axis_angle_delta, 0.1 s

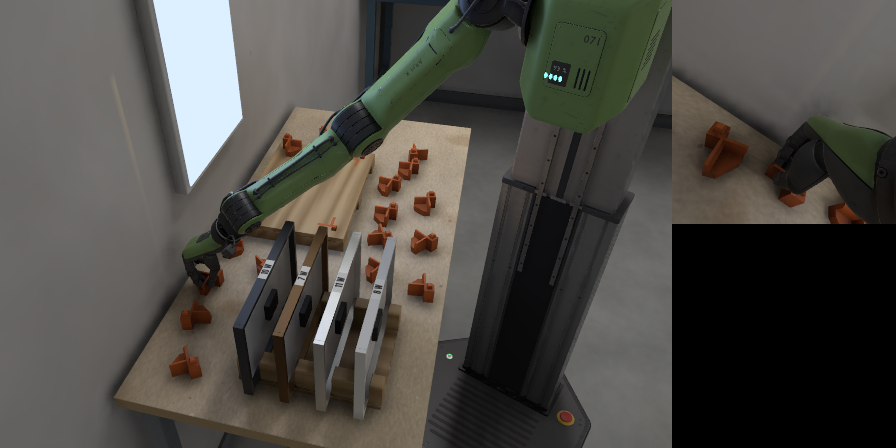R 483 -566 31, 3 3 -100, 38 -92 -1, 4, tips 15 36 125, 24 55 126, 6 54 125, -10 40 66. Base. Camera 1066 224 972, -62 -46 -64, -59 81 0

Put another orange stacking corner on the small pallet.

position: 0.0 0.0 0.3; rotation: -0.41 0.77 -0.49 0.2; gripper: 0.0; thumb: 0.2 2.1 -0.9; index: -0.2 -0.8 -0.4; middle: -0.1 -1.0 -0.5; ring: 0.0 0.0 -0.2
base: 0.0 0.0 0.0
